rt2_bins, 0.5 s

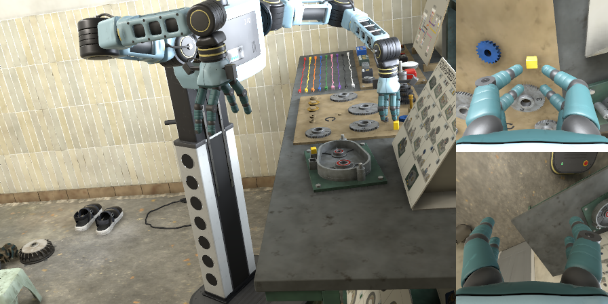R 388 -438 314, 0 0 -100, 0 100 0, 112, tips 19 -66 131, 19 66 131, -19 66 131, -19 -66 131. L 453 308 60, 1 0 -100, 21 -98 0, 28, tips 18 22 131, 19 -22 131, -19 -22 131, -19 22 131. Base. Camera 1123 -1260 677, -62 69 -37, 77 61 -16

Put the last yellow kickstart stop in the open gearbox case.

0 128 128 128 128 128 128 0 128 128 128 128 128 128 128 128 128 128 128 128 128 128 119 128 128 139 192 128 128 128 128 128 128 128 128 128 128 128 128 128 128 128
